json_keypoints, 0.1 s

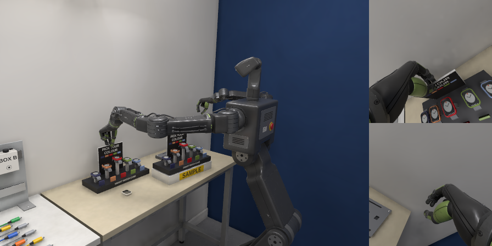R 538 -310 287, 38 0 -93, 93 0 38, 16, tips 15 31 125, 24 62 125, 6 62 125, -10 40 66, -22 39 59. L 642 409 186, 2 0 -100, -100 4 -2, 0, tips 15 -40 125, 23 -55 126, 6 -55 125, -10 -43 56, -22 -42 50. Base. Camera -523 1310 657, 58 -78 -23, -80 -60 3
{"right": {"points": [493.1, -309.9, 398.0, 521.8, -310.3, 280.1, 555.0, -310.2, 293.7], "thumb": [15.2, 31.3, 124.6], "index": [23.5, 62.0, 125.2], "middle": [6.5, 62.2, 125.4], "ring": [-9.9, 39.9, 66.0], "little": [-21.6, 38.9, 59.5]}, "left": {"points": [640.1, 408.4, 305.5, 632.2, 409.0, 185.3, 652.2, 408.2, 185.7], "thumb": [14.8, -39.9, 124.6], "index": [23.2, -54.6, 125.7], "middle": [5.8, -55.0, 125.3], "ring": [-9.8, -43.1, 55.7], "little": [-21.8, -41.7, 50.5]}, "base": [0.0, 0.0, 0.000]}

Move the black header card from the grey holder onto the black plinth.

{"right": {"points": [493.0, -310.0, 398.1, 521.6, -310.1, 280.1, 555.0, -310.0, 293.8], "thumb": [15.3, 31.2, 124.6], "index": [23.5, 61.5, 125.1], "middle": [6.5, 62.3, 125.5], "ring": [-9.9, 39.9, 65.9], "little": [-21.4, 38.8, 59.5]}, "left": {"points": [639.9, 408.4, 301.2, 631.9, 409.0, 181.0, 651.9, 408.3, 181.3], "thumb": [17.6, -55.9, 118.6], "index": [21.6, -45.1, 122.0], "middle": [5.4, -48.5, 122.0], "ring": [-9.9, -43.4, 55.5], "little": [-21.2, -40.9, 50.9]}, "base": [0.0, 0.2, 0.000]}
